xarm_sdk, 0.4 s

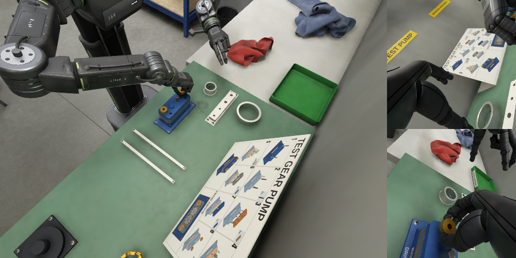R 478 -92 96, 0 0 -100, 37 93 0, 18, tips 12 24 104, 20 54 105, 5 54 105, -8 35 47, -18 35 43. L 540 71 165, 67 -20 -72, -47 64 -61, 80, tips 13 7 104, 20 -85 106, 5 -86 105, -9 -34 55, -19 -34 49. Base. Camera 779 -466 690, -25 40 -88, 80 59 4
right.set_servo_cartesian([478.3, -91.7, 95.8, 180.0, -0.1, 158.2])
right.set_gripper_position(186)
right.move_thumb(11.8, 23.8, 104.1)
right.move_index(20.2, 54.5, 105.5)
right.move_middle(4.8, 53.7, 105.1)
right.move_ring(-8.0, 35.1, 47.0)
right.move_little(-18.5, 35.0, 42.6)
left.set_servo_cartesian([539.8, 71.2, 165.2, -139.7, 19.4, -127.9])
left.set_gripper_position(839)
left.move_thumb(12.7, 6.6, 104.4)
left.move_index(20.3, -85.3, 105.6)
left.move_middle(5.3, -85.8, 104.9)
left.move_ring(-8.7, -33.9, 55.2)
left.move_little(-18.6, -33.5, 49.5)
base.move(0.0, 0.0, 0.0)

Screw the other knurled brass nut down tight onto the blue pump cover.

right.set_servo_cartesian([478.3, -91.5, 94.1, 180.3, -0.1, 115.5])
right.set_gripper_position(29)
right.move_thumb(13.1, 37.4, 100.0)
right.move_index(18.6, 45.4, 102.8)
right.move_middle(4.6, 47.7, 103.1)
right.move_ring(-9.1, 36.1, 47.0)
right.move_little(-18.2, 35.1, 42.5)
left.set_servo_cartesian([539.6, 71.3, 165.2, -139.7, 19.5, -127.9])
left.set_gripper_position(838)
left.move_thumb(12.9, 7.4, 104.1)
left.move_index(20.2, -84.4, 105.5)
left.move_middle(5.3, -85.9, 104.9)
left.move_ring(-8.8, -33.8, 55.1)
left.move_little(-18.3, -33.6, 49.2)
